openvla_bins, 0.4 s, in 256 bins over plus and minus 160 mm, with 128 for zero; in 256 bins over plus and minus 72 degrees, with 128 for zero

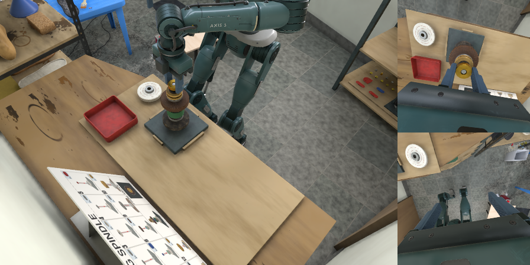R -213 -476 1038, -3 56 83, -75 -56 35, 110. L -72 -139 853, -2 56 83, 69 61 -39, 35. Base. Camera 857, 3 -56 -83

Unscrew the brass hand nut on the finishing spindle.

128 128 128 128 128 128 255 128 128 128 130 80 57 67 128 128 128
